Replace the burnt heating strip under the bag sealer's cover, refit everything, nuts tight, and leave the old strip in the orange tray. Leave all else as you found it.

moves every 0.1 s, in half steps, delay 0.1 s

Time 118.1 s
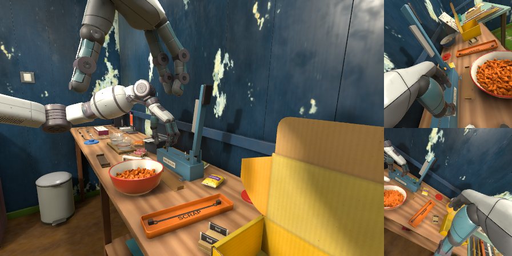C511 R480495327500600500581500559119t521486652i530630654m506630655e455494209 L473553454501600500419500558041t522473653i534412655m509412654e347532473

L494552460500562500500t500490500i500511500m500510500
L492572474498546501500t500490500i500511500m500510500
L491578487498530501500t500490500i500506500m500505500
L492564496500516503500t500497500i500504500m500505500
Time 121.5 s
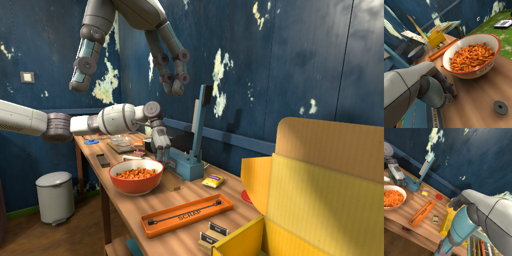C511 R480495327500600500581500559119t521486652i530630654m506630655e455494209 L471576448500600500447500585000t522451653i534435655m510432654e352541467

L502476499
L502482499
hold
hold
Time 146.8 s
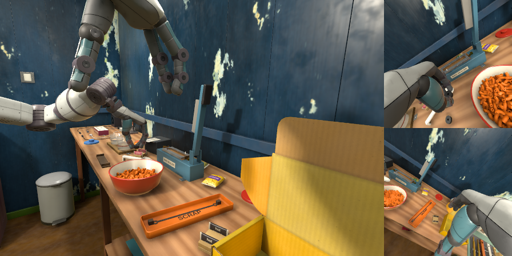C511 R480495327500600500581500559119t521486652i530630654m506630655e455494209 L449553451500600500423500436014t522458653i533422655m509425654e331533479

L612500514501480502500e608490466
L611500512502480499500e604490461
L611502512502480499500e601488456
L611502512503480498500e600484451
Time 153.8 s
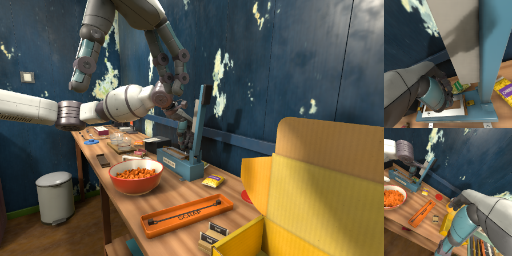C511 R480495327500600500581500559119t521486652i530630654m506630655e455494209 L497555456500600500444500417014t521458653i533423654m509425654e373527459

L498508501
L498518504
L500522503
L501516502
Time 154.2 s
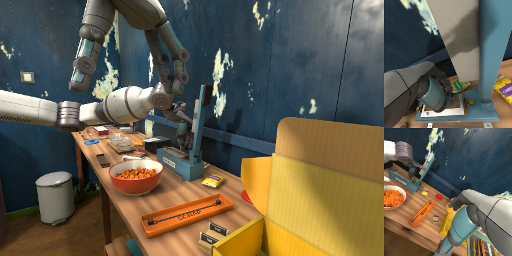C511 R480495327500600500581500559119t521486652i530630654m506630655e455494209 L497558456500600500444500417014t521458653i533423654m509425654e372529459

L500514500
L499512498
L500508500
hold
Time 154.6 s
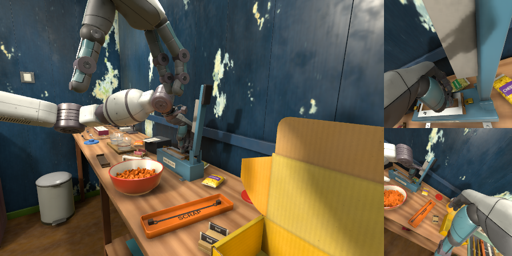C511 R480495327500600500581500559119t521486652i530630654m506630655e455494209 L497560456500600500444500417014t521458653i533423654m509425654e372530459

hold
L498504501500524500500
L498504501500552500500
L497504502500576500500e449498538
L498504504497590500500
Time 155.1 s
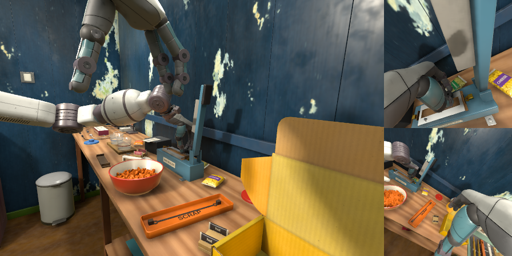C511 R480495327500600500581500559119t521486652i530630654m506630655e455494209 L497560456500600501420500439013t522458653i533423654m509425654e366530463

L498504504497592500500e456482535
L498504504499588498500
L498504504499584498500
L500502503497582500500
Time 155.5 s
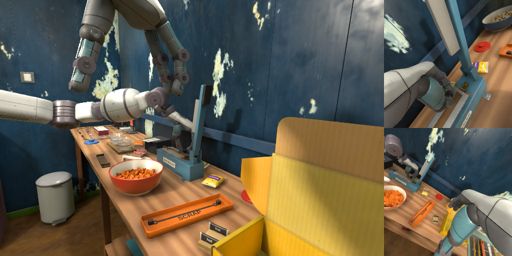C511 R480495327500600500581500559119t521486652i530630654m506630655e455494209 L497560457500600501400500500013t522458653i533422654m509425654e360527468

L500502503497580500500
L498504501497580500500
L498504501500582500500
L500504500500582500500t500482494i498513496
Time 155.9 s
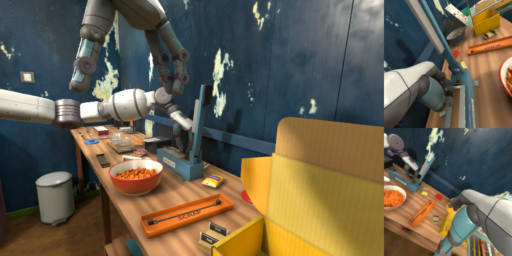C511 R480495327500600500581500559119t521486652i530630654m506630655e455494209 L497560457501600501417500556013t522457653i533422654m509425654e368525463

L500504500498582501500
L500504500500580503500e592436436
L499504498501570502500
L500504500502556503500
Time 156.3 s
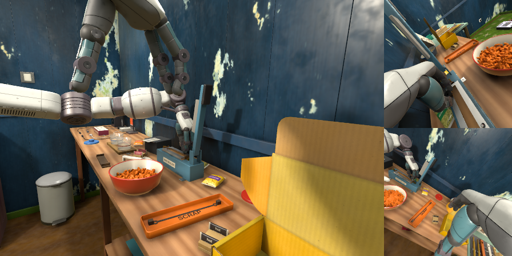C511 R480495327500600500581500559119t521486652i530630654m506630655e455494209 L497560457501600499460501592013t521458653i533423654m509425654e385515451

L498504501502544503500
L497504500502528503500
hold
hold
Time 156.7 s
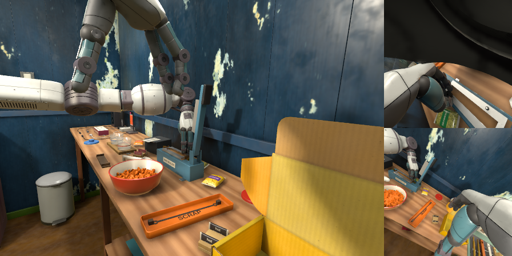C511 R480495327500600500581500559119t521486652i530630654m506630655e455494209 L497560457501600499480501598013t520458653i533424654m509425654e397506439

hold
Lt503485495i499509497m500507497
Lt501494499i500503499m500503499
Lt500501500i500499500m500499500
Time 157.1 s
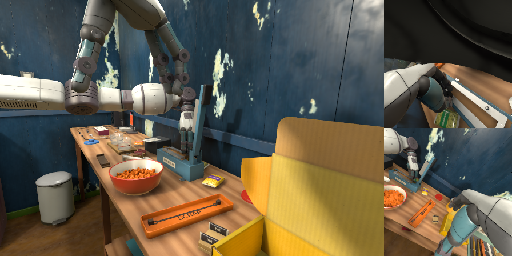C511 R480495327500600500581500559119t521486652i530630654m506630655e455494209 L497560457500600500480500598014t520459653i534424654m509425654e397505438

L497504502500500500500
L497504502i500499500m500499500
Lt501500500i500499500m500499500
Lt501502500i500497500m500497500
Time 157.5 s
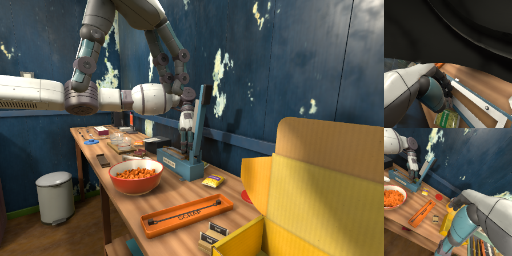C511 R480495327500600500581500559119t521486652i530630654m506630655e455494209 L497560457501600500481500598017t519460653i534422654m508423654e397506439

Lt501508500i500493500m500493500
Lt502509500m501491500
Lt501505500i500497500m501495500
Lt501501500m500499500
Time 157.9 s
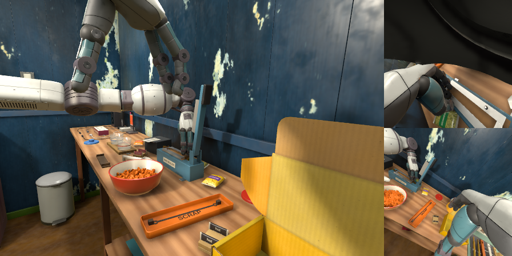C511 R480495327500600500581500559119t521486652i530630654m506630655e455494209 L497560458500600500481500598033t521468653i534415654m509415654e397506439

Li500501500m500501500
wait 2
L500500500500498500500
L500498500500484500500
L499498498500468500500
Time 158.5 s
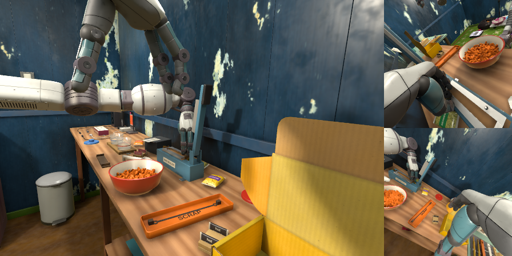C511 R480495327500600500581500559119t521486652i530630654m506630655e455494209 L497560457500600500479500598031t521468653i534416654m509416654e394508442

L497498500500456500500e424548576
L497498500499440498500
L499498498499424498500
L499498498499420498500
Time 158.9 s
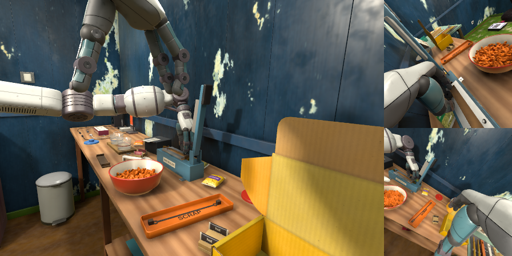C511 R480495327500600500581500559119t521486652i530630654m506630655e455494209 L497560457499600501444499583031t521468653i534416654m509416654e377519458

L499498498498426497500e423528554
L504500495498444497500
L515500490498472497500
L523500491499488498500
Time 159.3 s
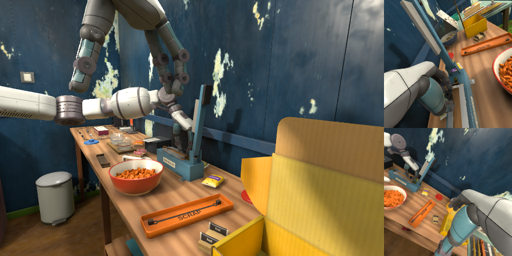C511 R480495327500600500581500559119t521486652i530630654m506630655e455494209 L497559456500600500413499549031t521468653i534416654m509416654e367522465

L522502504500488500500
L521500512499484498500
L521502512499482498500t500495499
L522502507500482500500t500494499
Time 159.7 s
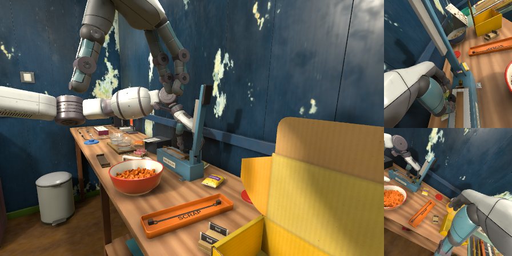C511 R480495327500600500581500559119t521486652i530630654m506630655e455494209 L502559458500600500408500540035t521472654i534416654m509416654e369522463

L523502501502482499500t501493499
L524500496502482499500t502492499
L522500489502480499500t504491499
L517500483499480498500
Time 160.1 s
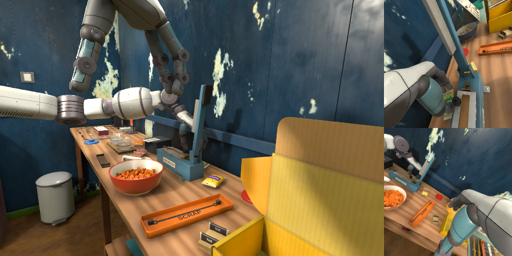C511 R480495327500600500581500559119t521486652i530630654m506630655e455494209 L506560458500600500404500528032t518468653i534416654m509416654e371521462

L509500479499480498500t506495500
L502500479500482500500t507498500e495496506
L496500483502480499500t506502501e486494512
L491500487502480499500t504505501
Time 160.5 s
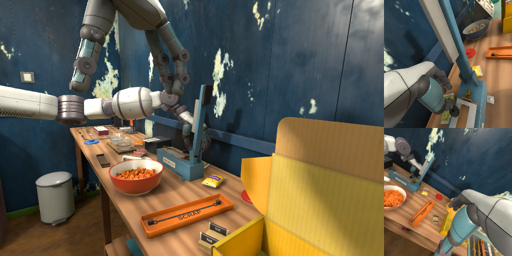C511 R480495327500600500581500559119t521486652i530630654m506630655e455494209 L508560454500600500401500514024t523461652i534416654m509416654e371520463

L483502490500482500500t501506501
L480502497500482500500t500506501
L480500502500480500500t498506501
L479500508500480500500t496507501
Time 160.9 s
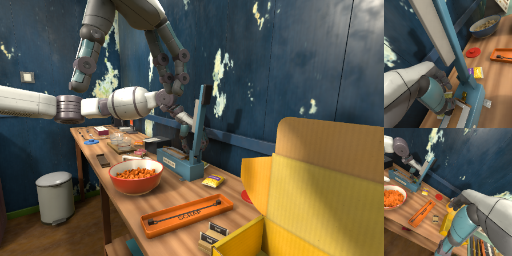C511 R480495327500600500581500559119t521486652i530630654m506630655e455494208 L505560453501600500400501500027t526464653i534416654m509416654e366521466

L480500514500482500500t495506501
L483500517498482501500t494505501
L486500522500482503500t493503500
L486502522501486502500t494501500
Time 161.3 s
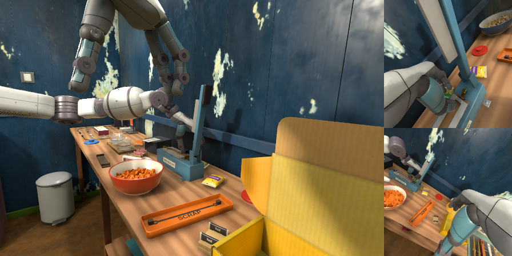C511 R480495327500600500581500559119t521486652i530630654m506630655e455494209 L501559455500600500401500485034t524471654i534416654m509416654e363521468

L480504509t495499499
L477504499500498500500t497497499
Lt501497499
Lt502498500
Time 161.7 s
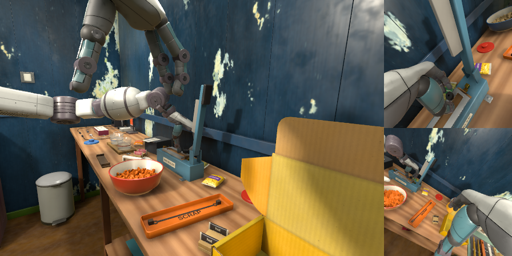C511 R480495327500600500581500559119t521486652i530630654m506630655e455494209 L497560457500600500402500480033t519470653i534416654m509416654e359522470

Lt502498500
hold
L506500501
L517500503t501500500e515490494
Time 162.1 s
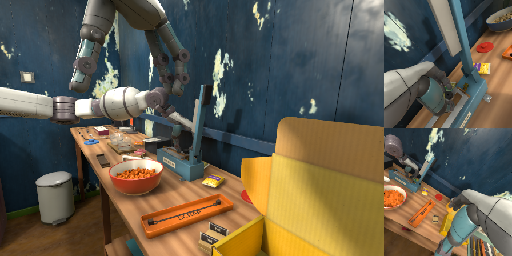C511 R480495327500600500581500559119t521486652i530630654m506630655e455494209 L497560457500600500402500480031t521468653i534416654m509416654e360522470

L520498508
L515498514
L508498519
L509500520t499495499
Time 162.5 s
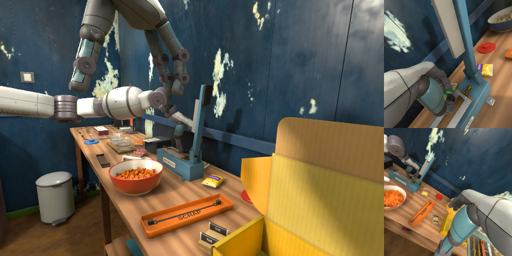C511 R480495327500600500581500559119t521486652i530630654m506630655e455494209 L500560459500600500402500480036t522472654i534416654m509416654e362521469

L514500517t499494499
L520500511t500493499
L522500504t501493499
L523498498t502493499
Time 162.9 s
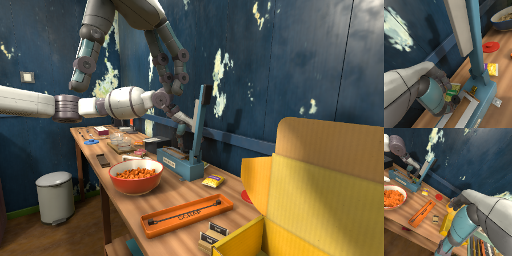C511 R480495327500600500581500559119t521486652i530630654m506630655e455494209 L503560462500600500402500480033t519470653i534416654m509416654e365520467

L521498492t504494499
L521498485t505495500
L516498481t506498500
L510500476t505500501
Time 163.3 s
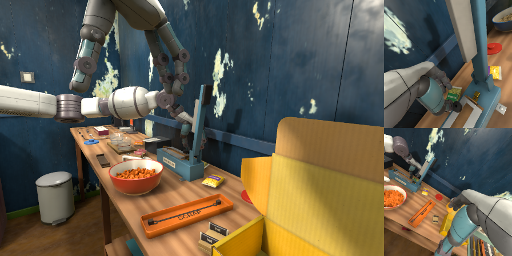C511 R480495327500600500581500559119t521486652i530630654m506630655e455494209 L507560461500600500402500481026t520463652i534416654m509416654e369520464

L503502476t504503501
L496502476t503504501
L489502481t502506501
L485502486t500507501
